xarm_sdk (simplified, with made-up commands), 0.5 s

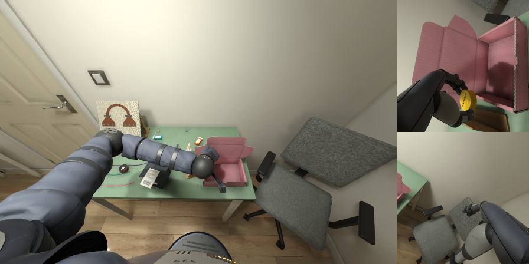R 330 -493 526, 0 0 -100, 100 0 0, 96, tips 15 -12 123, 23 106 124, 6 106 125, -10 40 67, -22 39 60. L 467 22 144, 28 36 -89, -80 61 0, 39, tips 15 -19 124, 24 -74 126, 6 -71 125, -10 -43 56, -22 -42 51. Base. Head 8 47. Camera 129 10 714, 68 9 -73, 14 -99 0
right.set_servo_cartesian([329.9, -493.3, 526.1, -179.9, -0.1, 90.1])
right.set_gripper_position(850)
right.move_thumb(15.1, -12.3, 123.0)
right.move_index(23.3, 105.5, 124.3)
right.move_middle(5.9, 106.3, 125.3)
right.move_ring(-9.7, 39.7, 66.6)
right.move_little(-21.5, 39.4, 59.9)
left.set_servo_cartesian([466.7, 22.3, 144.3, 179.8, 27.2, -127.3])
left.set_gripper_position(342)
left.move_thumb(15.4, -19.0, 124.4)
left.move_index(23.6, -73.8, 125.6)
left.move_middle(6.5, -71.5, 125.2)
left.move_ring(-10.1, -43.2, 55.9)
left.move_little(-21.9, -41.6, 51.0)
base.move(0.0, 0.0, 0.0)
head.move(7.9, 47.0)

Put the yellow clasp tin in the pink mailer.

right.set_servo_cartesian([329.8, -492.9, 526.1, -180.0, -0.1, 90.1])
right.move_thumb(14.9, -12.0, 123.1)
right.move_index(23.1, 105.6, 124.2)
right.move_ring(-9.7, 39.7, 66.5)
right.move_little(-21.4, 39.4, 59.8)
left.set_servo_cartesian([478.7, -22.2, 97.0, 180.1, 26.8, -130.3])
left.set_gripper_position(209)
left.move_thumb(16.6, -33.3, 121.4)
left.move_index(22.5, -66.8, 124.6)
left.move_middle(6.5, -64.5, 123.2)
left.move_ring(-10.0, -42.8, 55.9)
left.move_little(-21.5, -41.5, 51.0)
head.move(7.7, 47.0)
